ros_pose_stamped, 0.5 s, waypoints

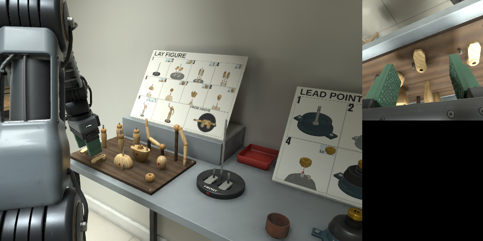R 336 358 56, 19 -1 -98, 9 100 1, 71. Base. Camera -28 -338 387, 72 63 -31, 67 -75 3
pose: {position: {x: 0.3362, y: 0.3583, z: 0.0564}, orientation: {x: 0.045, y: 0.995, z: -0.001, w: 0.094}}
gripper: {position: 0.0710}
base: {forward: 0.0000, left: 0.0000, turn_left: 0.000}

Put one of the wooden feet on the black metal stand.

pose: {position: {x: 0.3407, y: 0.3515, z: 0.0226}, orientation: {x: 0.072, y: 0.993, z: -0.005, w: 0.098}}
gripper: {position: 0.0350}
